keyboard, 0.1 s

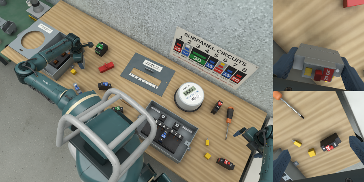R 518 955 169, 0 100 0, 62 0 -78, 110. L -331 1091 706, 0 100 0, 12 0 -99, 75. Base. Camera 1977, 1 91 42, 100 -1 0

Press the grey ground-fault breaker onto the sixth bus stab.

L> d4 r21 s4 x10
